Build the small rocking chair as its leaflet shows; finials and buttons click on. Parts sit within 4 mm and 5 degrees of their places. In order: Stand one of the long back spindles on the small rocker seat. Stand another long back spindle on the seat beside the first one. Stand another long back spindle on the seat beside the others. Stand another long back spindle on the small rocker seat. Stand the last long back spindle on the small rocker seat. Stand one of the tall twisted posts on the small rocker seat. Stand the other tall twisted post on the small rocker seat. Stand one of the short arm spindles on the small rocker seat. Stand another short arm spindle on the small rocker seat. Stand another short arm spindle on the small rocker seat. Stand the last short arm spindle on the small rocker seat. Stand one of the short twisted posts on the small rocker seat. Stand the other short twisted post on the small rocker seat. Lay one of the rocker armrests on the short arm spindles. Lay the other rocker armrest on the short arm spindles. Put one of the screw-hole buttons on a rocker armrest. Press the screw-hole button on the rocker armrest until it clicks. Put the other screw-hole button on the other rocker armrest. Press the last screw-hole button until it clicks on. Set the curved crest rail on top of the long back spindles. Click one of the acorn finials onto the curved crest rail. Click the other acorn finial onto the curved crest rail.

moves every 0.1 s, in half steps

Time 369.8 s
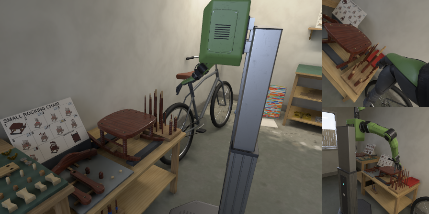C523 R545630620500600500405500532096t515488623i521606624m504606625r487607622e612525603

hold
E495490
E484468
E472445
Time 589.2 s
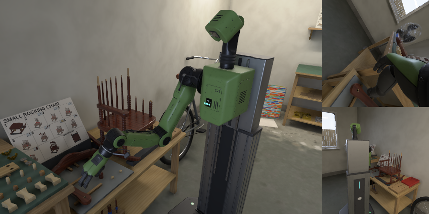C523 R428668439464591522451501413057t515511624i523582625m506583625r490540566e503646500

R427556549506504513500
R430560546504504512500
R432562545503504511500
R437566542503502509500
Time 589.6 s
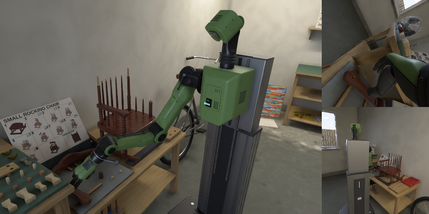C523 R411683451457586528447501415057t515511624i523582625m506583625r490540566e498644506

R444568536504502508500
R456560525
R472544516
R487524506499500502500
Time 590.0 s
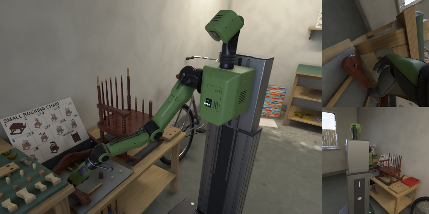C523 R401695457454584530446501416057t515511624i523582625m506583625r490540566e493641505

hold
hold
hold
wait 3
R501502498
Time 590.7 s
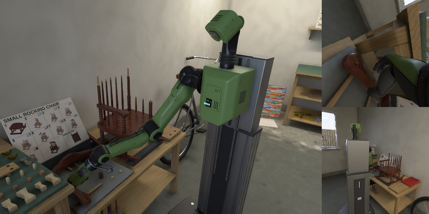C523 R400696457454584529446500416057t515511624i523582625m506583625r490540566e493641505

hold
hold
hold
R492520506
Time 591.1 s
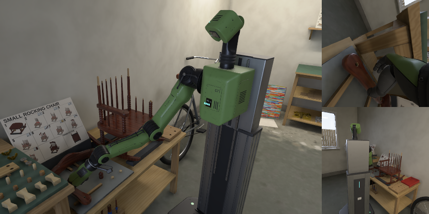C523 R401697457454584529446500416057t515511624i523582625m506583625r490540566e493641505

R482540511
R479546512501500503500
R482540511
R489524507
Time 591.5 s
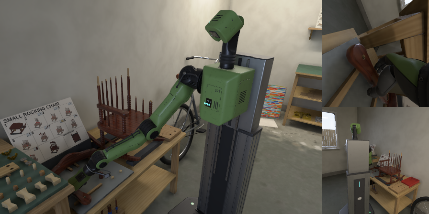C523 R397705459453583530446500416057t515511624i523582625m506583625r490540566e489637501

R497508501
hold
Rt500505500i500496500m500496500
Ri500495500m500495500
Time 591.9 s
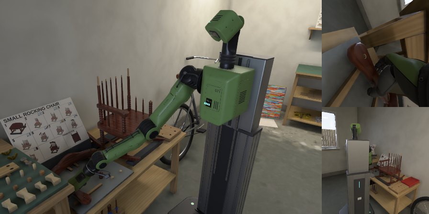C523 R396706459453583530446500416053t515513624i523580625m506581625r490540566e488637500

Rt500505500i500495500m500495500
Rt500504500i500495500m500495500
Rt500504500i500495500m500495500
Rt500504500i500495500m500495500
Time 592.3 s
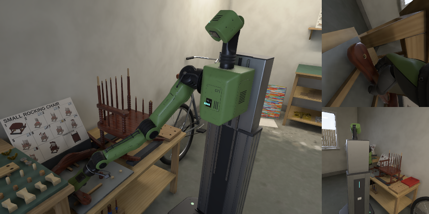C523 R396707459453583530446500416041t515518624i523574625m506574625r490540566e488637500

Rt500504500i500495500m500495500
Rt500504500i500495500m500495500
Rt500504500i500495500m500495500
Rt500499500i500495500m500495500
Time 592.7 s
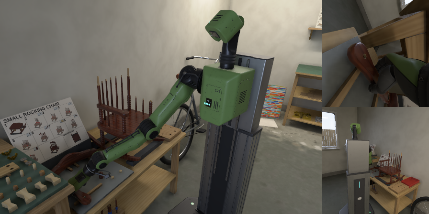C523 R396707459453583530446500416033t515521625i523568626m506569625r490540566e488637500

Ri501500500m500498500
Rt500511498i500496499m500496498r500500499
Rt502524494i499492497m500493496r500500497
Rt503531491i498487496m500489495
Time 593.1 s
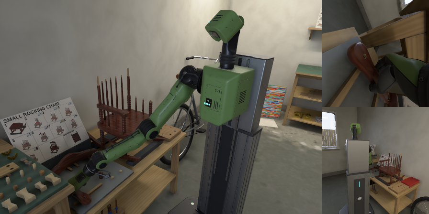C523 R396707459453583530446500416030t515523624i524568625m506568625r490540564e488637500

Rt502528492i498486496m500488496r500500497
Ri498485496m499487496r500500497
Rt502527491m499487495
Rr500500497
hold
R500494500r500501497
